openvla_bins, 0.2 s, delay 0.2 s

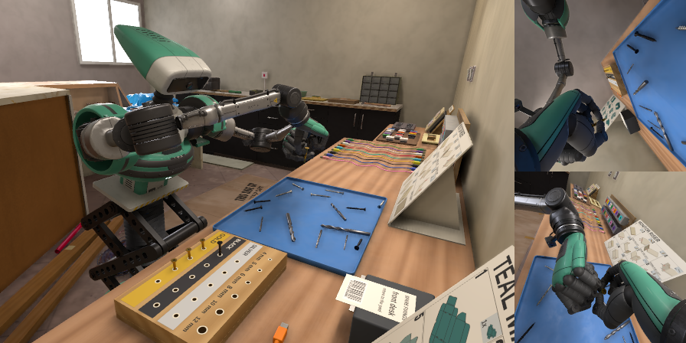R 149 -49 933, -2 87 49, 87 -23 45, 0, tips 18 36 106, 20 53 108, 7 44 67, -9 41 60, -21 40 54. L 144 -35 933, 39 60 -70, 90 -10 41, 0, tips 18 -37 106, 19 -54 107, 6 -44 65, -10 -42 57, -22 -41 52. Base. Camera 426, 4 -95 -32

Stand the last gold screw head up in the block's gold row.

128 128 128 128 128 128 0 128 128 128 128 128 128 128 128 128 128 128 128 128 128 128 128 128 128 128 128 128 14 128 132 128 127 122 128 128 128 131 128 128 129 128 128 129 128 128 128
